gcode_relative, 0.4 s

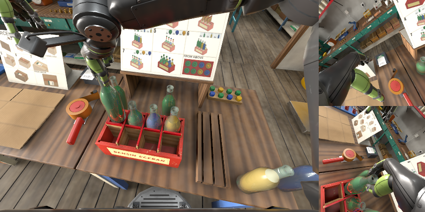R 413 171 331, 0 0 -100, 79 61 0, 18, tips 15 30 124, 24 64 126, 7 63 125, -10 43 56, -22 41 50. L 522 388 416, 0 0 -100, -100 -1 0, 96, tips 15 12 123, 21 -106 124, 4 -106 125, -13 -107 122, -28 -104 102. Base. Head 0 52. Camera 99 4 600, 62 0 -79, 0 -100 0

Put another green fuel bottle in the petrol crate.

T1 G91 G1 X0.5 Y0.1 Z-10.2 A0.0 B0.0 C0.0 S3.4
